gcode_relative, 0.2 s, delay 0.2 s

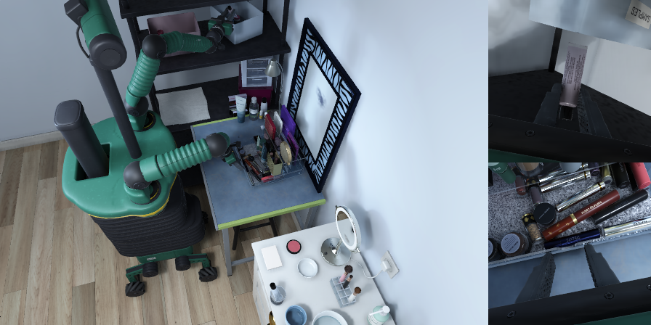R 503 81 -16, 44 5 -90, 12 -99 0, 45. L 564 582 560, 53 85 8, -85 53 0, 25. Base. Camera 302 -1029 1479, 12 59 -80, 98 -20 0

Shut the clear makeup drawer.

T1 G91 G1 X20.9 Y2.4 Z-0.3
T2 G91 G1 X11.6 Y19.9 Z-13.3 A-4.1 B2.6 C0.2 S19.4
